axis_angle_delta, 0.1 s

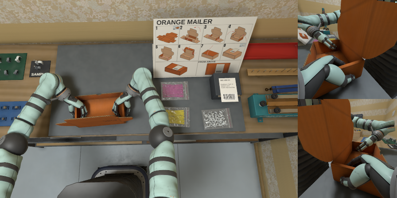R 465 -94 840, -71 -3 -71, -5 100 1, 19, tips 13 27 103, 18 56 105, 3 61 104. L 455 114 832, -71 5 -70, 2 100 4, 4, tips 17 -32 104, 18 -48 105, 3 -49 102. Base. Camera 256 -209 1808, 28 0 -96, -2 -100 0

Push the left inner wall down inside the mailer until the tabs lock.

right position: 0.1 -0.1 0.1; rotation: -0.80 0.04 0.60 2.5; gripper: 0.3; thumb: 0.1 1.2 -0.4; index: -0.1 -1.4 -0.4; middle: 0.0 -0.5 -0.1
left position: -0.5 0.2 -0.8; rotation: 0.07 0.99 0.13 3.3; gripper: 0.0; thumb: 0.0 -2.8 -1.6; index: -0.2 2.0 -1.0; middle: 0.0 0.3 -0.1
base: 0.0 0.0 0.0
